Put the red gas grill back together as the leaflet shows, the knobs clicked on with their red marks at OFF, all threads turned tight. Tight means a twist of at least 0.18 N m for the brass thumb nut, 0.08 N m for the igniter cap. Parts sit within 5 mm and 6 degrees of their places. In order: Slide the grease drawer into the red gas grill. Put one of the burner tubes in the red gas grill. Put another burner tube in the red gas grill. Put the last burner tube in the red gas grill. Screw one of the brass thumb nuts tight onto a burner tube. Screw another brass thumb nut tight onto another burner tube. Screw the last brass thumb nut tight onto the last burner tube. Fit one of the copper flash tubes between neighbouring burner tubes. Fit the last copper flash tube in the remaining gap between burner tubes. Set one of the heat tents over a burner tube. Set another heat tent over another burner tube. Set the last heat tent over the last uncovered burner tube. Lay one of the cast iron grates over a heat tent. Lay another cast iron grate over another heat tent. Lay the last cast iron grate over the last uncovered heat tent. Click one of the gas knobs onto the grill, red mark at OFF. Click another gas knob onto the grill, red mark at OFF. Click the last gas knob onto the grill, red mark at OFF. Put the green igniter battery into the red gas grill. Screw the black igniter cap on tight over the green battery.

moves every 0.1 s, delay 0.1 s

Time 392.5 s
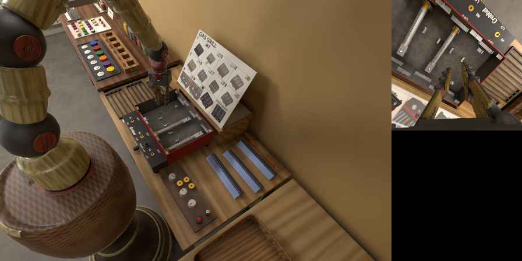C552 R458690447494600501403494521025e433533396

R458500529500445506500
R458502527499445505500
R458504525498445505500
R457507524497445504500
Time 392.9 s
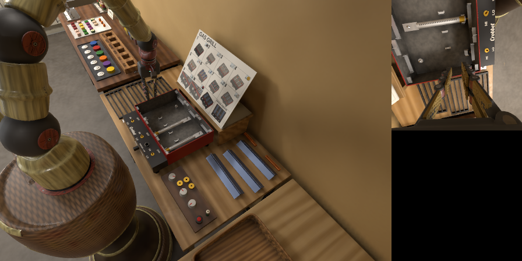C552 R442690458489599492415487449025e426536404

R457511522497446504500
R458517520497446503500
R461526516496447502500
R466535511496449501500
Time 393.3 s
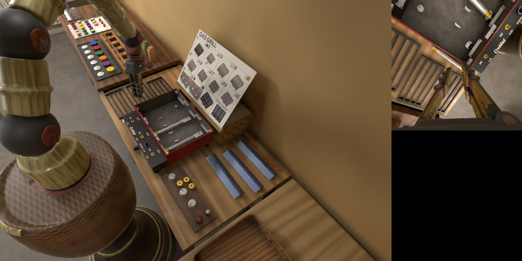C552 R425696468495598481473480406025e415544415

R476541504497454500500
R486542499498461500500
R495536495499471500500
R500528493499480500500
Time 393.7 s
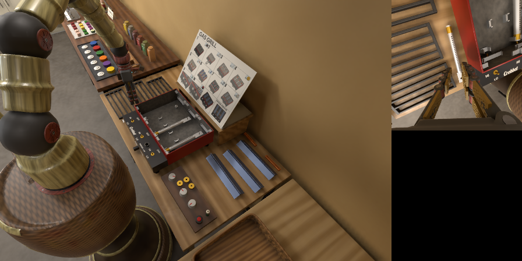C552 R416713470508597476532474409025e405557426

R502514495500490500500
R501505497
R500498499
hold
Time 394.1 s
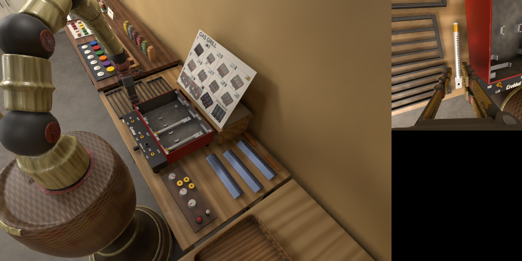C552 R417719468511597476543474414025e403562429

hold
R500504496500499500500
R501510494
R502517492
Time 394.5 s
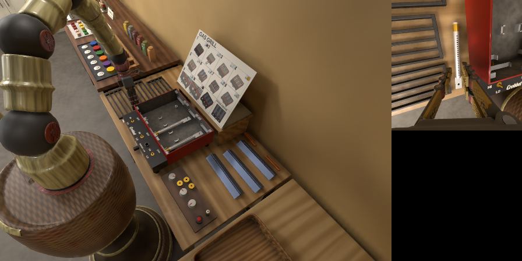C552 R416720468511597476544474414025e403562429

R503519493501500500500
R503519492
R502516494
R502513495
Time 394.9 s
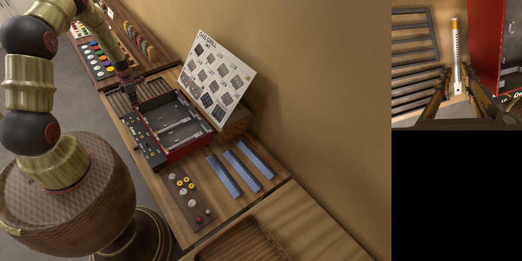C552 R418728465511597477544474414025e404568431

R501510496
R501506497
R501503498500500500484
Re500502509
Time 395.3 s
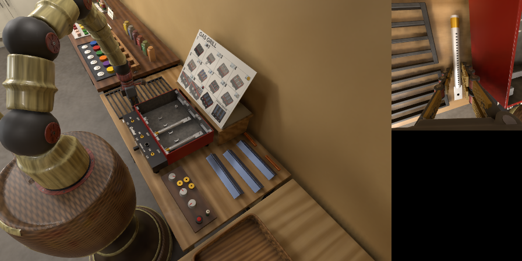C552 R418732464512597477544474414025e405571432

hold
R500498498
hold
hold
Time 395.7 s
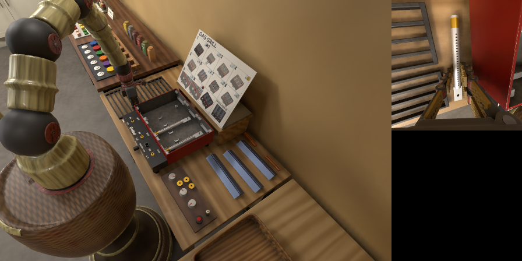C552 R418733464512597477544474414018e405571433

hold
hold
hold
hold
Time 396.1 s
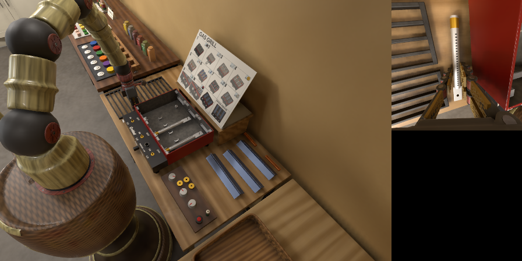C552 R418733464511597477544474414017e405571433

hold
hold
R498484502
R496468506
R494448512
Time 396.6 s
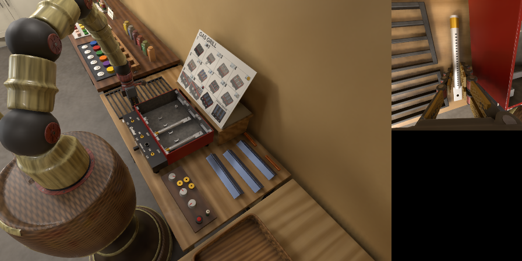C552 R418732464511597476544474414017e405570433

R493439512500503500500
R492436513500514500500
R493440512500527500500
R497447509499536500500
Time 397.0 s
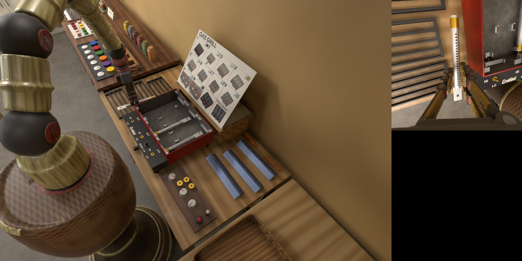C552 R415710470510597477538475411017e403555426

R503452506499539501500
R514462499499541501500
R523470493500541501500
R530480487500542500500
